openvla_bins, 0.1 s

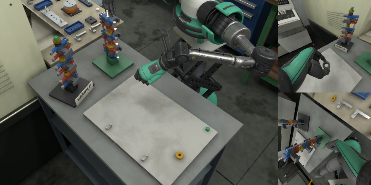R -133 -450 1443, 51 76 -41, -41 63 65, 96, tips 15 -12 123, 21 106 124, 4 106 125, -13 107 122, -28 104 102. L 13 -68 1141, -22 25 94, 87 -40 30, 14, tips 15 -27 124, 15 -66 126, 7 -45 63, -10 -43 56, -22 -42 51. Base. Camera 1079, -1 -63 -77

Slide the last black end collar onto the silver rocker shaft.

128 128 128 128 128 128 255 128 128 128 128 128 128 128 128 128 128 128 128 128 128 128 122 110 129 128 129 129 0 128 128 128 128 128 128 128 128 128 128 128 128 128 128 128 128 128 128
